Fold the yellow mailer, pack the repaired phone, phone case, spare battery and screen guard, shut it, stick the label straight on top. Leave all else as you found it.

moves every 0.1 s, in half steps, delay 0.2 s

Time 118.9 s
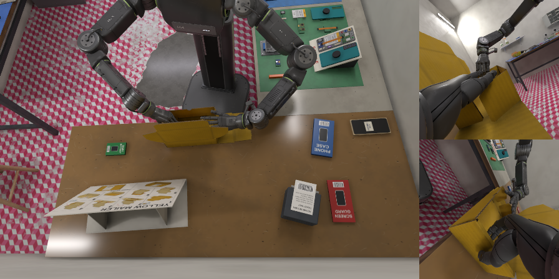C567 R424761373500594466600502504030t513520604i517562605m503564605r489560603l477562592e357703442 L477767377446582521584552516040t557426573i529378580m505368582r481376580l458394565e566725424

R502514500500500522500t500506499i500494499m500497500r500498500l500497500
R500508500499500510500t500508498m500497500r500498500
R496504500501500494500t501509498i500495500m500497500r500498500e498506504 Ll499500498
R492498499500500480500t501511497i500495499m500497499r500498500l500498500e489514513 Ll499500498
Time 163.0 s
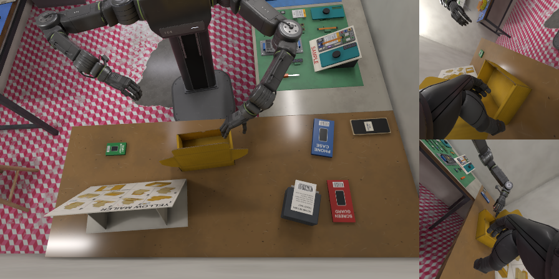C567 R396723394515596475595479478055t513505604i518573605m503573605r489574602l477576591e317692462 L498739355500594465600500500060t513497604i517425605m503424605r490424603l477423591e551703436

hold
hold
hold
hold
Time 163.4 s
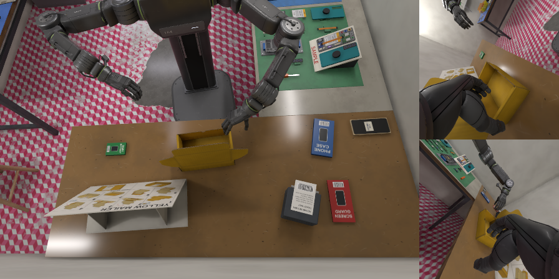C567 R396724394515596475595479478055t513505604i518573605m503573605r489574602l477576591e317692462 L499738357500594466600500500060t513497604i517425605m503424605r490424603l477423591e552702436

R502498502 L504500502
hold
hold
hold
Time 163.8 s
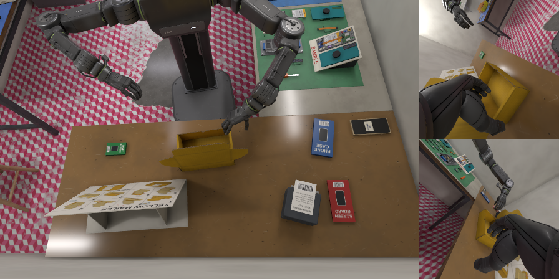C567 R396723394515596475595479478055t513505604i518573605m503573605r489574602l477576591e317692462 L499738357500594466600500500060t513497604i517425605m503424605r490424603l477423591e552703436

hold
Lt500501500i500498500
Lt500509500i500489498m500494499r500498499l500499500
Lt499522495i500477492m500482495r500488497l499494497
Lt500528488i500474489m500476492r500480494l498485492
Lt499523486i500477487m501477490r500472488l498478486
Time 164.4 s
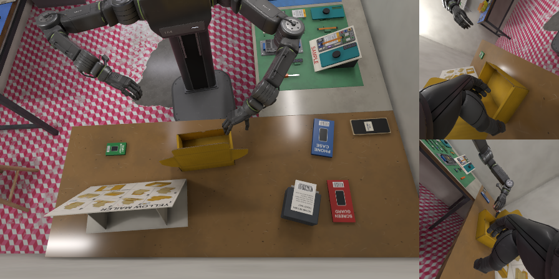C567 R396723394515596475595479478055t513505604i518573605m503573605r489574602l477576591e317692462 L499738357500594466600500500065t513500604i518421605m503423605r490423602l477423591e552703437

Lm501481490l498480484
Lt500506494r500487493l498485485
Lm500494496r500494496
Ll499495494
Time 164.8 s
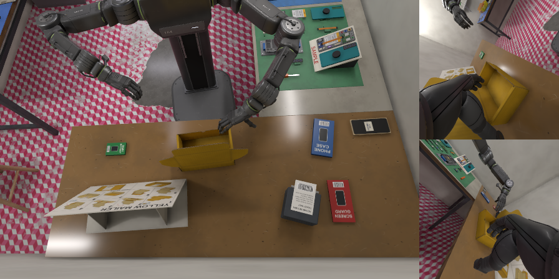C567 R396723394515596475595479478055t513505604i518573605m503573605r489574602l477576591e317692462 L499738357500594466600500500080t512529591i518392592m504395595r490395592l476403579e552703437

R480506498502512502500 L529504509504486502500t501495505i500506505m500507505r500506505l502508508
R441516489504532504500 L577516517509462509500t500489508i500512509m500512509r500512509l502511511
R403528482505552508500 L624524525515440513500t500489508i500513509m500512509r500512509l501511510
R384532476505564510500 L652528527517426517500t500492505i500513508m500512508r500512508l500505504
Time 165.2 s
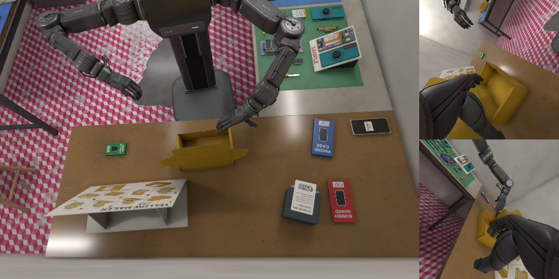C567 R395724393514596475595479475055t513505604i518573605m503573605r489574602l477576591e316692464 L501738357501594467600501503080t513529592i518393593m504393594r490393591l476401576e554703439

R376534475507568511500e497516558 L661526522519422518500t500496503i500505503m500505503r500506503l500504503e554496577
R374536471507570511500 L664522510519420518500t500496502i500504503m500505503r500505502e541490562
R372536471507570511500 L665516498521420518500t500495503i500503502m500503502r500502501e528486547
R370538469507570511500 L668508488521420518500t500497502i500502501m500502501
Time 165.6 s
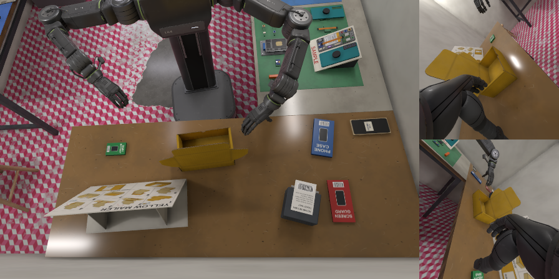C567 R379729390503597476584484448055t513505604i518573605m503573605r489574602l477576591e315694472 L522742361503597475592507538080t513519599i518406601m504405603r490406600l476408583e562704450

R392530477505558510500 L668504484521420516500t500497501i500506502m500504501
R433518486503536506500 L668500480519420516500t500500499i500501500m500501500
L668498480519420516500t500498501i500499500
R490502499500506502500 L670500479519422516500t500499501
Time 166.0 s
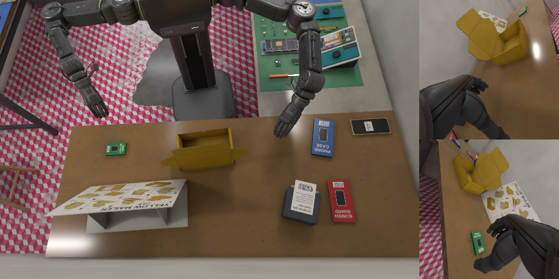C567 R358735385489598481559491419055t513505604i518573605m503573605r489574602l477576591e315696477 L549745361500599488565509575080t513514602i517409603m504408604r490408601l476410585e565702456

L640500484515434513500
L587500491509458507500
R500498502
hold
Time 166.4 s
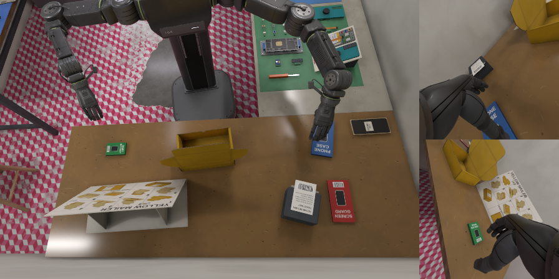C567 R354736384486598483553492415055t513505604i518573605m503573605r489574602l477576591e315695478 L579745358493600498523504597080t513513602i517408603m504409604r490408601l476410585e562701449

hold
hold
hold
hold
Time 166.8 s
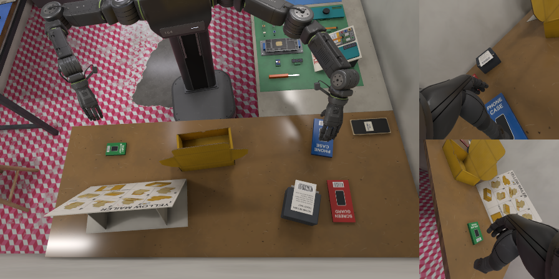C567 R354736384486598483552492415055t513505604i518573605m503573605r489574602l477576591e315695478 L581745357493600499518502598080t513512602i517408603m504409604r490408601l476410585e561701448

R500500502 L498498500
R498500500 L496498500
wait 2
R500500502
hold
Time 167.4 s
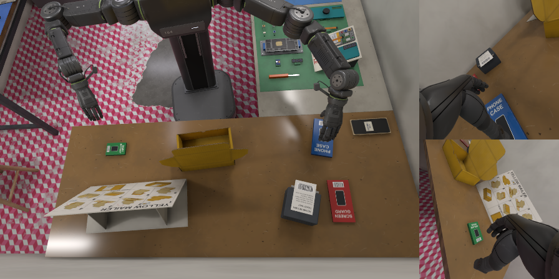C567 R354736383486598483553493415055t513505604i518573605m503573605r489574602l477576591e315695478 L581745357493600499518502598080t513512602i517408603m504409604r490408601l476410585e561701448

hold
B503503503
B511511512
B522522524
B531533534
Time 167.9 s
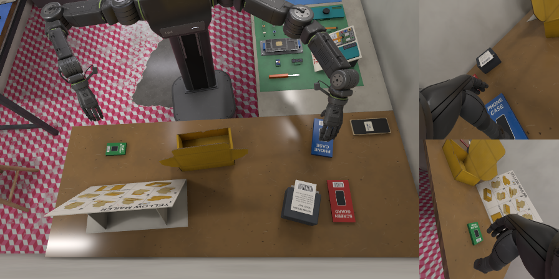C567 R355736383487598483553492416055t513505604i518573605m503573605r489574602l477576591e316695477 L582744357493600499517503598080t513512602i517408603m504409604r490408601l476410585e562701448

B537540541
B539542543
B536538541
L495492506500500500500 B530531533
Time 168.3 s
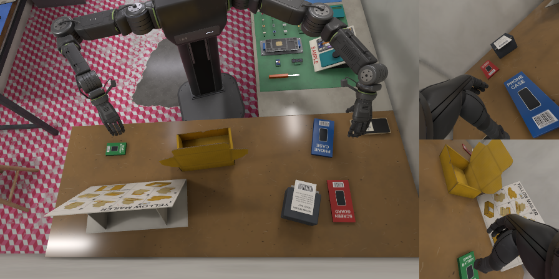C567 R384736362488598482561493421056t513505604i518573605m503573605r489574602l477576591e332695456 L612745361493600498507502600080t513512602i517408603m504409604r490408601l476410585e579701449

B520521522
B509509510
hold
hold
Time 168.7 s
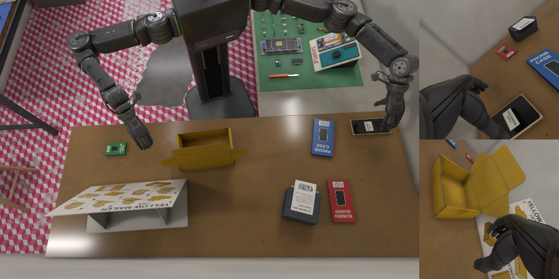C567 R409736349489598481568493427055t513505604i518573605m503573605r489574602l477576591e352695435 L637746366493600498499502600080t513512602i517408603m504409604r490408601l476410585e599701452

hold
hold
hold
hold
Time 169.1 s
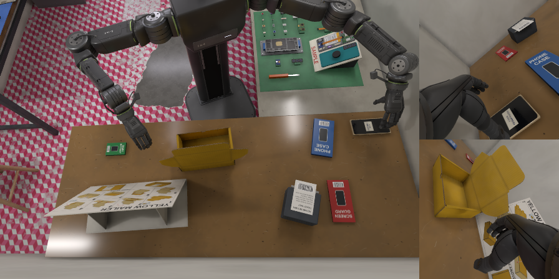C567 R408736349490598480568492427056t513505604i518573605m503573605r489574602l477576591e352695434 L636745367493600498499502600080t513512602i517408603m504409604r490408601l476410585e599701452

hold
hold
hold
hold
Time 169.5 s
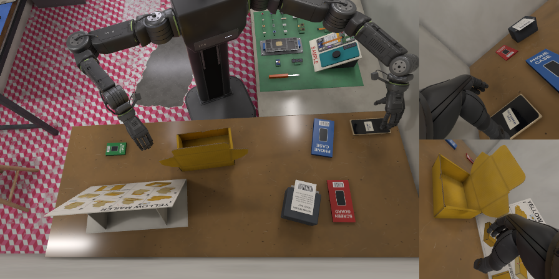C567 R408736349490598480568492427056t513505604i518573605m503573605r489574602l477576591e352695434 L636745367493600498499502600080t513512602i517408603m504409604r490408601l476410585e599701452

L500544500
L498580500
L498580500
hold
